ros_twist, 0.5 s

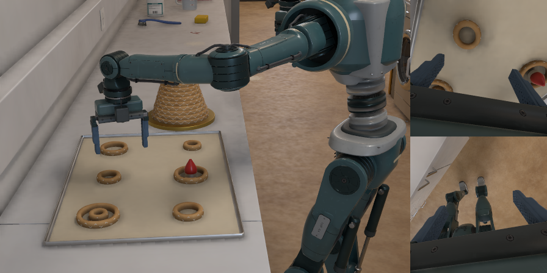R 314 -161 222, 0 0 -100, 0 -100 0, 110. L 401 570 106, 0 0 -100, -59 -81 0, 110. Base. Camera -583 1612 689, 53 -76 -37, -82 -57 -1

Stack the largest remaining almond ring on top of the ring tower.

right_twist: {linear: {x: 0.000, y: 0.000, z: 0.000}, angular: {x: 0.00, y: 0.00, z: 0.00}}
right_gripper: {position: 0.110}
left_twist: {linear: {x: -0.094, y: 0.213, z: -0.073}, angular: {x: -0.01, y: 0.00, z: -0.02}}
left_gripper: {position: 0.110}
cmd_vel: {linear: {x: 0.000, y: 0.000}, angular: {z: 0.000}}
